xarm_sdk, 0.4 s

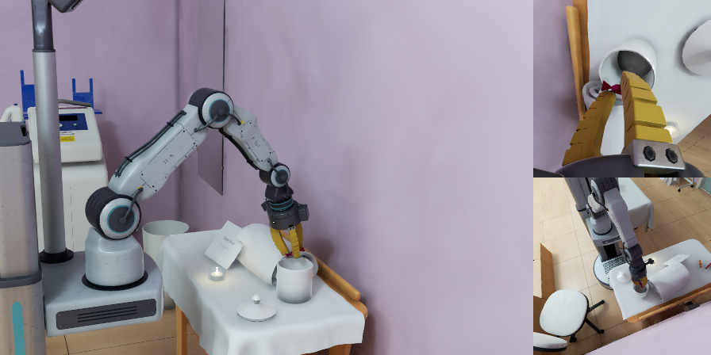R 564 89 904, 29 5 -96, -86 -43 -28, 21. Camera -176 -1486 1584, 37 89 -26, 93 -38 3
arm.set_servo_cartesian([564.2, 88.5, 904.3, -163.8, -4.7, -64.7])
arm.set_gripper_position(177)

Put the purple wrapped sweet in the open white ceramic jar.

arm.set_servo_cartesian([567.0, 88.6, 884.9, -168.1, -3.3, -64.3])
arm.set_gripper_position(142)
